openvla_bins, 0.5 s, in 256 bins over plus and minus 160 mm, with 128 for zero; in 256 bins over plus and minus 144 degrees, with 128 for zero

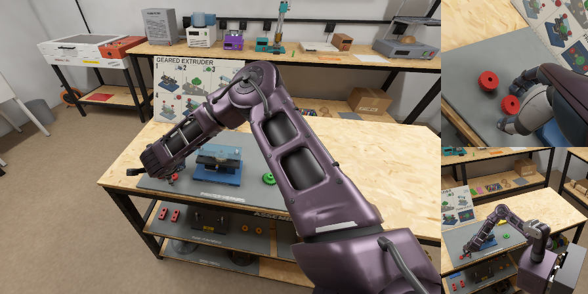R -159 99 593, 0 74 67, -3 -67 74, 44, tips 12 12 104, 20 68 105, 5 68 105, -8 34 49, -18 33 45. Base. Head -24 42. Camera 492, 0 -75 -67

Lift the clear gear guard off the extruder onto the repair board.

128 107 109 128 128 128 229 128 117 128 128 139 128 129 139 128 128 128 131 128 128 130 128 128 128 128 128
